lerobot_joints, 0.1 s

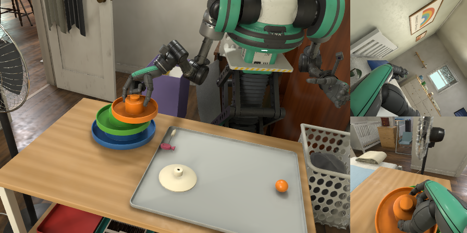R joints 0 10 32 129 160 92 -95, 371 -534 157, 54 -17 -82, -31 -95 -1, 39, tips 15 11 125, 15 85 125, 6 45 63, -10 42 56, -22 42 51. L joints -25 14 -7 137 70 -10 35, 411 87 259, 46 -87 17, -88 -47 -4, 96, tips 15 12 123, 21 -106 124, 4 -106 125, -13 -107 122, -28 -104 102. Torso joints 272. Base. Camera 1243 -466 655, -84 7 -54, 4 100 7
{"right_j1.pos": -0.1, "right_j2.pos": 10.1, "right_j3.pos": 31.8, "right_j4.pos": 129.1, "right_j5.pos": 160.4, "right_j6.pos": 91.7, "right_j7.pos": -94.8, "right_grip.pos": 40, "right_thumb_x.pos": 14.7, "right_thumb_y.pos": 11.5, "right_thumb_z.pos": 124.6, "right_index_x.pos": 14.8, "right_index_y.pos": 84.8, "right_index_z.pos": 125.3, "right_middle_x.pos": 6.0, "right_middle_y.pos": 45.3, "right_middle_z.pos": 63.1, "right_ring_x.pos": -9.7, "right_ring_y.pos": 42.3, "right_ring_z.pos": 56.0, "right_little_x.pos": -22.0, "right_little_y.pos": 42.0, "right_little_z.pos": 50.6, "left_j1.pos": -25.5, "left_j2.pos": 14.1, "left_j3.pos": -7.2, "left_j4.pos": 137.3, "left_j5.pos": 69.8, "left_j6.pos": -10.0, "left_j7.pos": 34.5, "left_grip.pos": 100, "left_thumb_x.pos": 15.0, "left_thumb_y.pos": 12.0, "left_thumb_z.pos": 123.1, "left_index_x.pos": 21.1, "left_index_y.pos": -105.6, "left_index_z.pos": 124.2, "left_middle_x.pos": 4.0, "left_middle_y.pos": -106.2, "left_middle_z.pos": 125.3, "left_ring_x.pos": -12.6, "left_ring_y.pos": -106.9, "left_ring_z.pos": 121.5, "left_little_x.pos": -28.1, "left_little_y.pos": -104.4, "left_little_z.pos": 102.2, "t1.pos": 272.4, "forward.pos": 0.0, "left.pos": 0.0, "turn_left.pos": 0.0}

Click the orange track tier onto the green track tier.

{"right_j1.pos": -1.9, "right_j2.pos": 10.2, "right_j3.pos": 37.6, "right_j4.pos": 128.8, "right_j5.pos": 161.5, "right_j6.pos": 90.9, "right_j7.pos": -95.2, "right_grip.pos": 25, "right_thumb_x.pos": 19.1, "right_thumb_y.pos": 55.6, "right_thumb_z.pos": 111.4, "right_index_x.pos": 20.1, "right_index_y.pos": 39.3, "right_index_z.pos": 112.3, "right_middle_x.pos": 6.1, "right_middle_y.pos": 44.9, "right_middle_z.pos": 63.4, "right_ring_x.pos": -9.8, "right_ring_y.pos": 42.4, "right_ring_z.pos": 55.9, "right_little_x.pos": -21.6, "right_little_y.pos": 42.0, "right_little_z.pos": 50.5, "left_j1.pos": -25.5, "left_j2.pos": 14.1, "left_j3.pos": -7.2, "left_j4.pos": 137.3, "left_j5.pos": 69.8, "left_j6.pos": -9.9, "left_j7.pos": 34.5, "left_grip.pos": 100, "left_thumb_x.pos": 15.0, "left_thumb_y.pos": 12.0, "left_thumb_z.pos": 123.1, "left_index_x.pos": 21.1, "left_index_y.pos": -105.6, "left_index_z.pos": 124.2, "left_middle_x.pos": 4.0, "left_middle_y.pos": -106.2, "left_middle_z.pos": 125.3, "left_ring_x.pos": -12.6, "left_ring_y.pos": -106.9, "left_ring_z.pos": 121.5, "left_little_x.pos": -28.1, "left_little_y.pos": -104.4, "left_little_z.pos": 102.2, "t1.pos": 272.4, "forward.pos": 0.0, "left.pos": 0.0, "turn_left.pos": 0.0}
